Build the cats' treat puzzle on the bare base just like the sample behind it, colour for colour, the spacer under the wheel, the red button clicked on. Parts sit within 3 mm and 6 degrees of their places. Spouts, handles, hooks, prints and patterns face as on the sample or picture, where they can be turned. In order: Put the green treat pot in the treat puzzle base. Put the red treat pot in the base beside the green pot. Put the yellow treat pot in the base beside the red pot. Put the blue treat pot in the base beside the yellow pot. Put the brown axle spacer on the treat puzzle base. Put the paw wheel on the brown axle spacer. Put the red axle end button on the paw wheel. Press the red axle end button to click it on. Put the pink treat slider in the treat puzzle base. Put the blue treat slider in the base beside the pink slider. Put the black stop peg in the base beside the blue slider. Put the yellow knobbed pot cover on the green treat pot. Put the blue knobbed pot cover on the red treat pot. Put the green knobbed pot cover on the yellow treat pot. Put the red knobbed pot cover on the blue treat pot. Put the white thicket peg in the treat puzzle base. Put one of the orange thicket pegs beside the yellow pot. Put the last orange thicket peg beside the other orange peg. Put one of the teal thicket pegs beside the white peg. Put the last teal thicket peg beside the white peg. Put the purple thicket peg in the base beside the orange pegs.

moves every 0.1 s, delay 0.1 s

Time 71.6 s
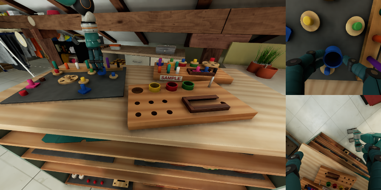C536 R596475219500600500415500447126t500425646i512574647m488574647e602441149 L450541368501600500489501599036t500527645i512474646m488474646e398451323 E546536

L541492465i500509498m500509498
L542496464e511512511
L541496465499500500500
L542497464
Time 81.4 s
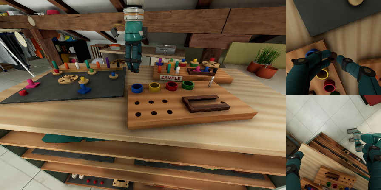C536 R596475219500600500415500447126t500425646i512574647m488574647e602442149 L499534345500600498526502597011t500515645i512487647m488486646e427469338 E546536

L554495493500492499500
L554495494500491500500
L555496494500491500500
L555496493500492500500
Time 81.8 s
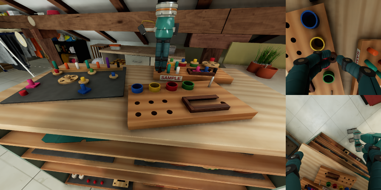C536 R596475219500600500415500447126t500425646i512574647m488574647e602442149 L523532342499600498513502599011t500515645i512487647m488486646e451474339 E546536

L554495493500492499500
L554495493501491499500
L552495494501491500500
L545496494500491500500t500490496i500508497m500507497
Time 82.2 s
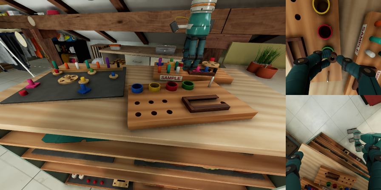C536 R596475219500600500415500447126t500425646i512574647m488574647e602442149 L547530338499600499500501600011t500515645i512487647m488486646e475475334 E546536

L535499496500491499500
L529502497501494499500
L525504497
L519509498500500500500
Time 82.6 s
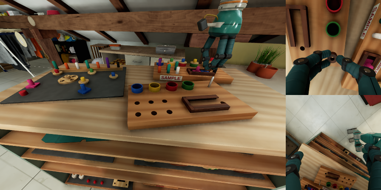C536 R596475219500600500415500447126t500425646i512574647m488574647e602442149 L561529336499600499490501599011t500515645i512487647m488486646e486474328 E546536

L512512499
L505508499
L501502500
hold
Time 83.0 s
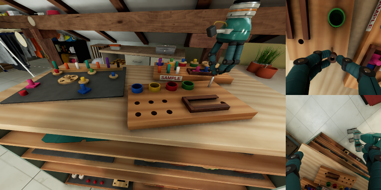C536 R596475219500600500415500447126t500425646i512574647m488574647e602442149 L566533335499600498490501599011t500515645i512487647m488486646e492475324 E546536

hold
L500503499500500501500
L500506499500500502500
L500507499
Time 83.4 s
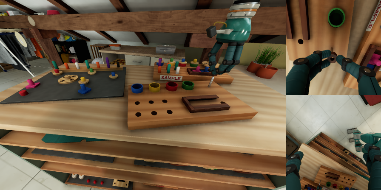C536 R596475219500600500415500447126t500425646i512574647m488574647e602442149 L566534335498600499490501599011t500515645i512487647m488486646e493476323 E546536

L500508500
L500513500
L500517500
L500519500
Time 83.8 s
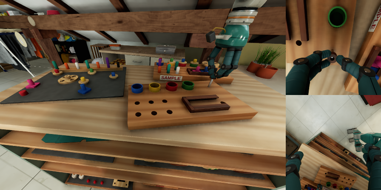C536 R596475219500600500415500447126t500425646i512574647m488574647e602442149 L566539335497600499490501599011t500514645i512487647m488486646e494478323 E546536

L500518501
L500515501
L499510501
L500506501
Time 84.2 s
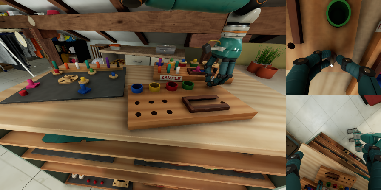C536 R596475219500600500415500447126t500425646i512574647m488574647e602442149 L566545335497600498490501599011t500514645i512487647m488486646e494481322 E546536

L500502501
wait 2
Lt500493498i500506498m500505499
Lt500498499i500502499m500502499
Lt500501500i500499500m500499500
Lt500502500i500498500m500498500
Lt500503500i500497500m500497500
Lt500505500i500496500m500496500
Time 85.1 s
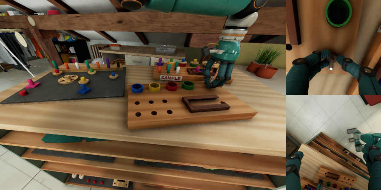C536 R596475219500600500415500447126t500425646i512574647m488574647e602442149 L566547335498600499490501599015t500516645i512485647m488484646e494481322 E546536

Lt500506500i500493500m500493500
Li500493500m500493500
Lt500503500i500496500m500497500
Li500499500
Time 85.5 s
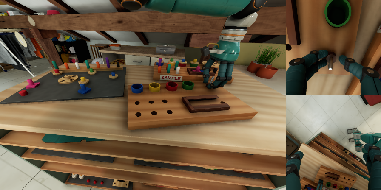C536 R596475219500600500415500447126t500425646i512574647m488574647e602442149 L566547335497600499490501599027t500522645i512478647m488477646e494481322 E546536

L500499499m500501500
L500492499m500501500
L498483500
L488472502
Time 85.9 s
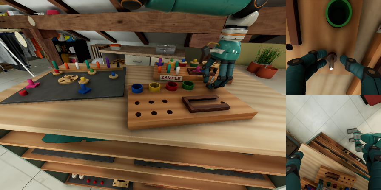C536 R596475219500600500415500447126t500425646i512574647m488574647e602442149 L566544335498600499490501599028t500522645i512478647m488478646e493480323 E546536

L475466504
L461470507
L452479508t500501500i500499500m500499500
L448487508
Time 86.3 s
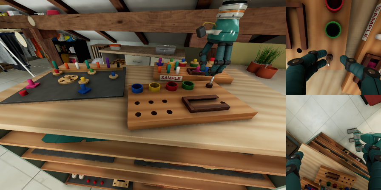C536 R596475219499600500415500447126t500425646i512574647m488574647e602442149 L554531338498600499490501599028t500522645i512478647m488478646e476475333 E546536

L448491508t500501500
L447495509
L446497509
L447499509
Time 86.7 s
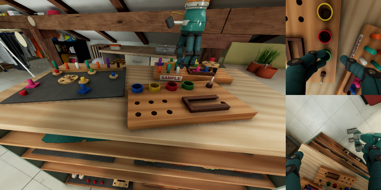C536 R596475219499600500415500447126t500425646i512574647m488574647e602442149 L530528342498600499490501599030t500523645i512477647m488477646e453473339 E546536

L447499509
L447500508
L447500509500500500500
L447500509
